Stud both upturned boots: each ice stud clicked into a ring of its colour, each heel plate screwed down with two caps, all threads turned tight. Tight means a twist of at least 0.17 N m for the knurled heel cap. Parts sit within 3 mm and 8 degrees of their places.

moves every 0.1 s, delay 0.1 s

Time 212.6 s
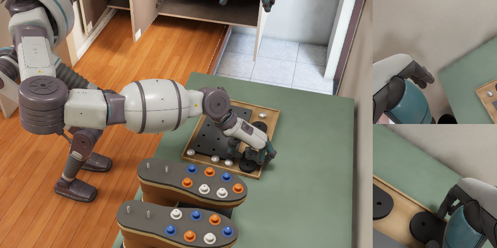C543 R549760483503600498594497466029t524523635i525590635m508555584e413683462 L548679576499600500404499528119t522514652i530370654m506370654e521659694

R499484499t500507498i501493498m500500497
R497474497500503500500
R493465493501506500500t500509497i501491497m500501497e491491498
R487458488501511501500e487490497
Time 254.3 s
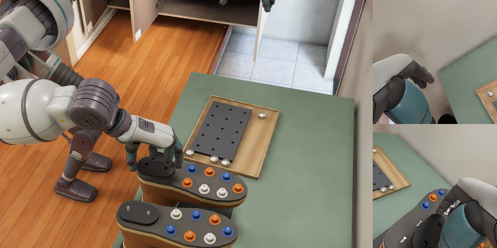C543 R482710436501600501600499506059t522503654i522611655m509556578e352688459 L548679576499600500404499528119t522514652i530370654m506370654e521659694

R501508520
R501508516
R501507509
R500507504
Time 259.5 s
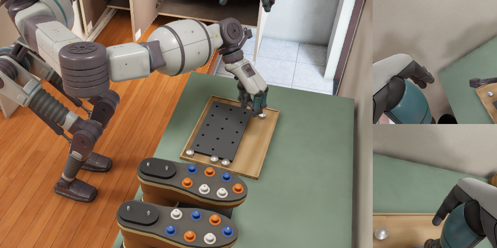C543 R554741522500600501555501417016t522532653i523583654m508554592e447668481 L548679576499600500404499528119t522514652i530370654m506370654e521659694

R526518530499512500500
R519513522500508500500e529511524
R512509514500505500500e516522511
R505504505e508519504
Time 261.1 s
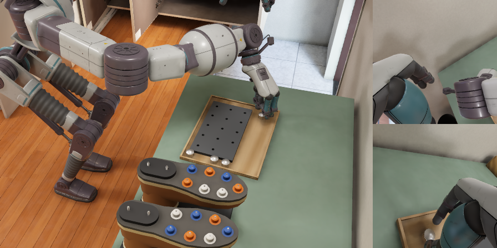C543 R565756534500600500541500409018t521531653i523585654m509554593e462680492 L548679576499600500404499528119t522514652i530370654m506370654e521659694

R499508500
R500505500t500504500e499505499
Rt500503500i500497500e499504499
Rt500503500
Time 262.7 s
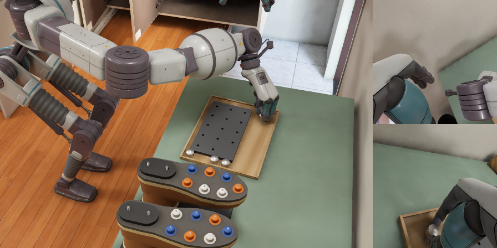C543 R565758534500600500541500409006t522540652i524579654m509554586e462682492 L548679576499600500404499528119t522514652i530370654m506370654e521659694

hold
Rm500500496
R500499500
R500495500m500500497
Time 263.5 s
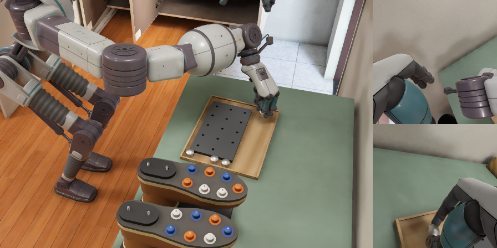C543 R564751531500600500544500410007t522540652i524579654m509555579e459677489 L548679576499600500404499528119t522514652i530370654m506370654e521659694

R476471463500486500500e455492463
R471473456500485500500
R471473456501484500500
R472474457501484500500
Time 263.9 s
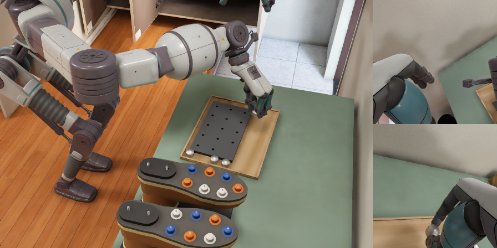C543 R552739515500600500562500422007t522540652i524579654m509555579e438673474 L548679576499600500404499528119t522514652i530370654m506370654e521659694

R472473458500484500500e444499471
R472473458500484500500
R472474457500484500500
R472472457500484500500
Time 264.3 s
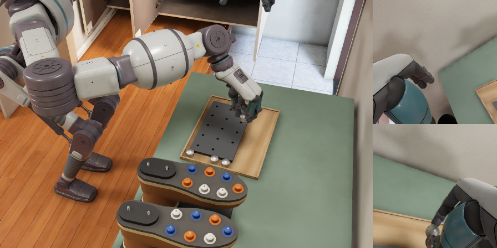C543 R541728497500600499579499439007t522540652i524579654m509555579e414673464 L548679576499600500404499528119t522514652i530370654m506370654e521659694

R472473457501484500500e449506485
R472473457501483500500e452508488
R472475457500483501500e456507491
R471477456500483500500e458508493
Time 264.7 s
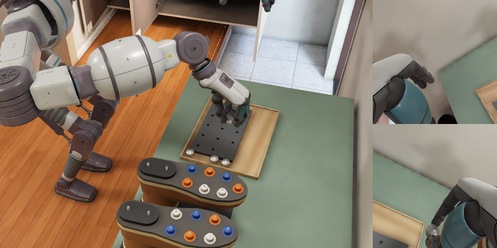C543 R528716479500600500592500460007t522540652i524579654m509555579e393675459 L548679576499600500404499528119t522514652i530370654m506370654e521659694

R470481455500483500500
R470484453500484500500t502511497m500501499
R469488453500484501500
R469492452500484500500
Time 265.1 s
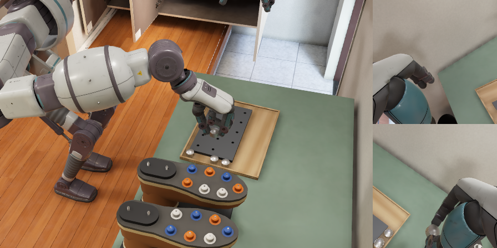C543 R515709460500600500599500483007t522540652i524579654m509556578e378678457 L548679576499600500404499528119t522514652i530370654m506370654e521659694

R469495452500484500500
R469496452500484501500
R469496452500484501500
R469497452500484500500e492506499
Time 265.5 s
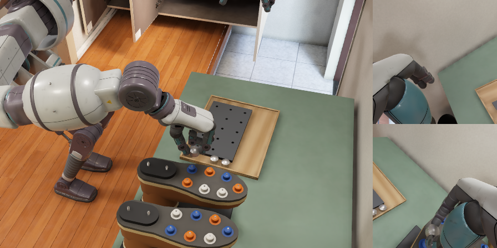C543 R502707440500600500600500507007t522540652i524579654m509556578e369681457 L548679576499600500404499528119t522514652i530370654m506370654e521659694

R469497452499484500500e496505500
R469497452499483501500e502501500
R469496453499484501500
R471497456500485501500
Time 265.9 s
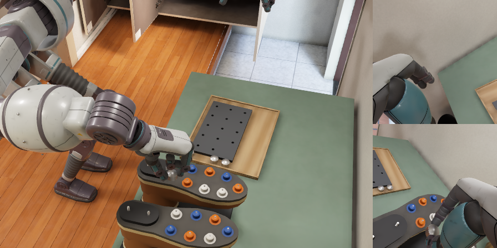C543 R488705420501600500595499530007t522540652i524579654m509556578e368682457 L548678576499600500404499528119t522514652i530370654m506370654e521659694

R474497460500486501500
R482498471499490501500
R489499482499494501500
R495499492
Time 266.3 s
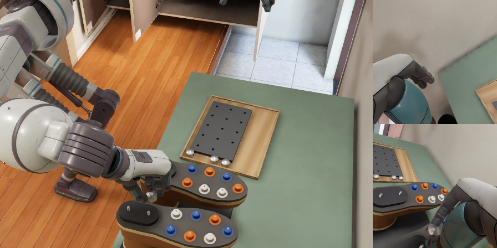C543 R479704407501600501590498545007t522540652i524579654m509556578e373680457 L548679576499600500404499528119t522514652i530370654m506370654e521659694

hold
R500500500499500501500
hold
R500501500
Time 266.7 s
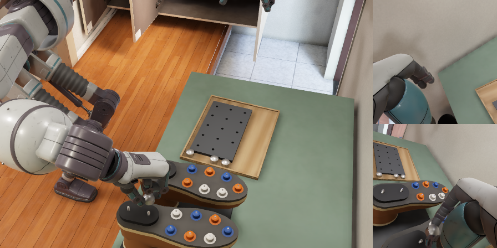C543 R479704406500600500589500545007t522540652i524579654m509556578e374679457 L548679576499600500404499528119t522514652i530370654m506370654e521659694

R500505500
R499510499
R498516499
R497520499
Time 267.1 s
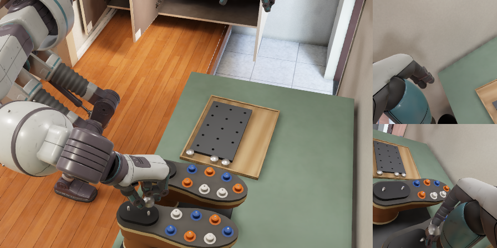C543 R479708406500600500589500545007t522540652i524579654m509556578e373680457 L548679576499600500404499528119t522514652i530370654m506370654e521659694

R498517499
R499511500
R500507500
R500505500
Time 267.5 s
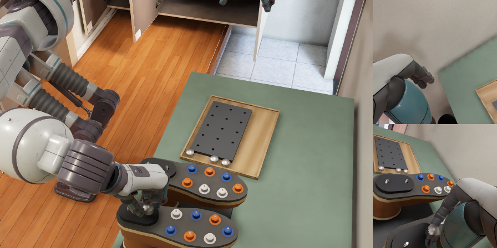C543 R478714406500600500589500545007t522540652i524579654m509556578e371682457 L548679576499600500404499528119t522514652i530370654m506370654e521659694

R500503500
hold
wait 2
R500501500
R500502500
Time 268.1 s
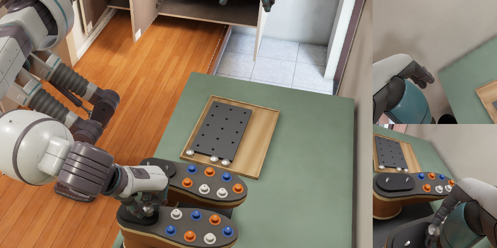C543 R478715406500600500589500545007t522540652i524579654m509556578e371682457 L548679576499600500404499528119t522514652i530370654m506370654e521659694

R500503500
R500504500500502500500
R500503500500514500500
R499501501500527500500
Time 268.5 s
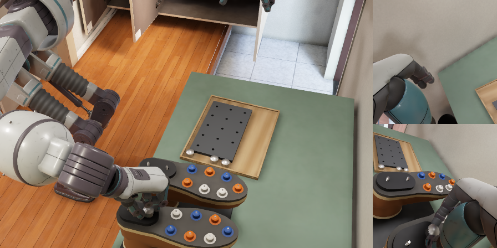C543 R478716406500600500591500542007t522540652i524578654m509556578e368683457 L548679576499600500404499528119t522514652i530370654m506370654e521659694

R499500501500536500500
R499500501500541500500
R500500501500542499500
R500500502500542499500
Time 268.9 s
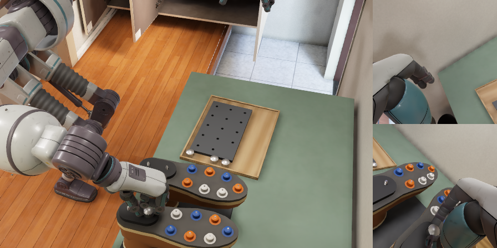C543 R478716406499600500600501490007t522540652i524579654m509556578e355687459 L548679576499600500404499528119t522514652i530370654m506370654e521659694

R500500502500542499500
R500500502500542500500
R501500502500543500500
R502500502499545501500
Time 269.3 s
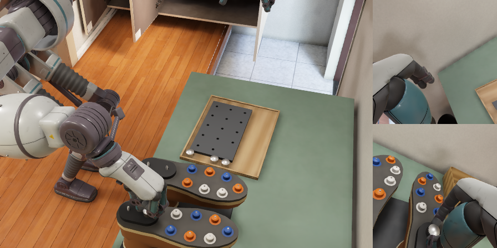C543 R478716407500600501576500435007t521540652i524579654m509556578e352688459 L548679576499600500404499528119t522514652i530370654m506370654e521659694

R502500502499548501500
R502500502500550501500e533490495 Le501500500
R503501502500551501500t503511497
R503501502500552501500
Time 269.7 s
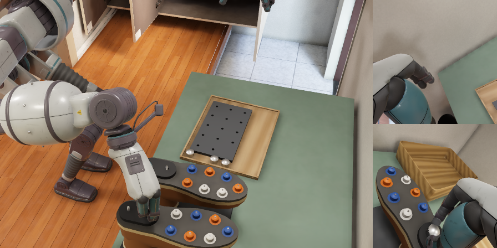C543 R478716407501600501516501401007t521540652i524579654m509556578e364684457 L548679576499600500404499528119t522514652i530370654m506370654e521659694

R503500501500552502500e554486498
R503500501500543502500
R503500501500529502500
R502500501500519502500
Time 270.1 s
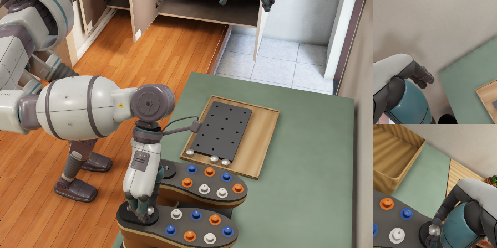C543 R478716407501600500452500412007t521540652i523579654m509556578e381680457 L548679576499600500404499528119t522514652i530370654m506370654e521659694

R502500501500516501500e521491502
R503501501501516501500t504511497i501488496e518481504
R503501501501516501500e518473505
R503500500500517501500e519472506
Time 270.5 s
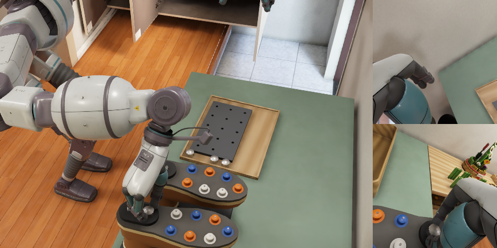C543 R478716407500600500432500427007t521540652i523579654m509556578e388673458 L548678576499600500404499528119t522514652i530370654m506370654e521659694

R503501500500522500500e524465509
R503501500501529500500e532459514
R503500500501534500500e538461517
R503501499501540500500e546464521
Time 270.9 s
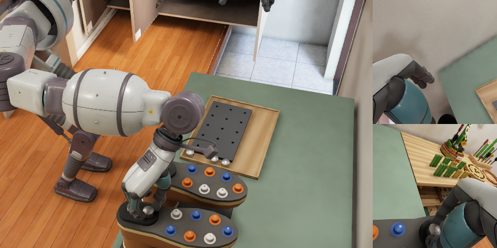C543 R478716407500600500411500455006t522541652i523580654m509556578e400659463 L548678576499600500404499528119t522514652i530370654m506370654e521659694

R502501499501545500500e553468525
R502501499501543500500e553479524
R503500499501537501500e547490523
R502501499501533500500e545495520
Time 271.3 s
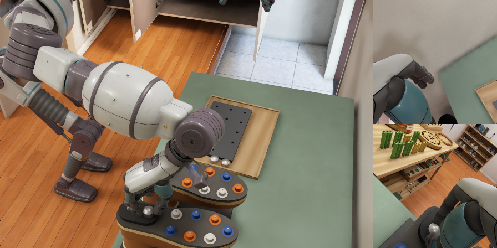C543 R479716407500600500401500514007t523541652i523579654m509556578e420649472 L548679576499600500404499528119t522514652i530370654m506370654e521659694

R502500499500528500500e539497520
R502500499500521500500e532501517
R501501499500516500500e528503515
R501500499500514500500e528504515
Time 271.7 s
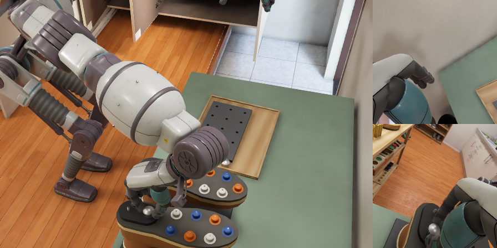C543 R479716407499600500413499549007t523541652i523579654m509556578e434649479 L548679576499600500404499528119t522514652i530370654m506370654e521659694

R501500500500513499500e522503513
R501500500499509499500
R501500500
hold
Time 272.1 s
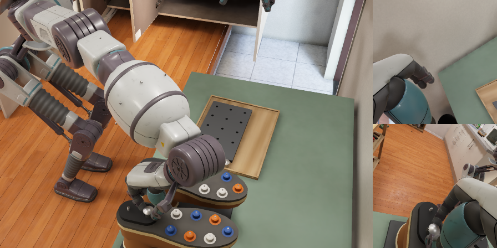C543 R479716407500600499421500562007t523541652i523579654m509556578e439649482 L548679576499600500404499528119t522514652i530370654m506370654e521659694

hold
R501500500t501508498i501489497
R500499500t500503499i500495499
R498499501501500500500t500499500i500501500
R496498502501498500500
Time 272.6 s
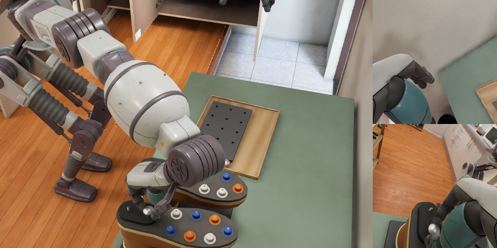C543 R479716407500600499421500562008t523540652i523580654m509556578e439649482 L548679576499600500404499528119t522514652i530370654m506370654e521659694

R496498501500486500500e488482500
R497498501500472500500t500501499i500502500e478474499
R499498500500461500500e474467502
R500497500499454500500i500501500
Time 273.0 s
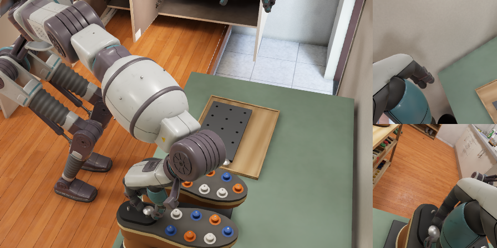C543 R477716407500600501408500539013t524535653i523581654m509556578e432640482 L548679576499600500404499528119t522514652i530370654m506370654e521659694

R500497501499450500500i500499500
R499497501499449500500t499503499
R498498500499449500500t499504499e443473492
R499498499499449499500e432485483
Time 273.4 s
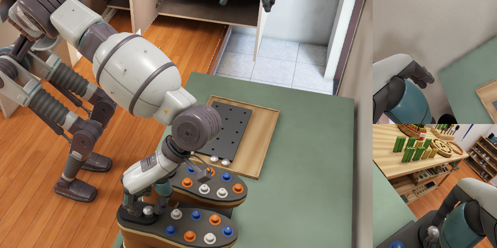C543 R477715407499600501405499469012t524536652i523580654m509556578e416625484 L548679576499600500404499528119t522514652i530370654m506370654e521659694

R499500497499448499500t499504500
R500500498499446499500
R500500500499446499500
R500500500499446499500t498505499
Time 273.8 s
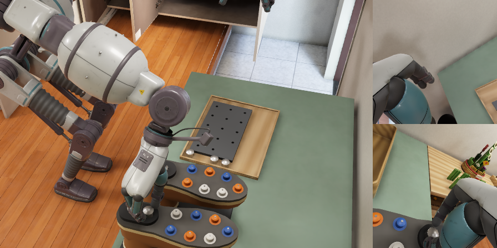C543 R478715406499600500453500412011t524536653i523580654m509556578e389622478 L548679576499600500404499528119t522514652i530370654m506370654e521659694

R500501499499447499500t498505499e433520484
R500502498500449499500
R500502498500452499500e445536483
R500502498500457499500t498503499
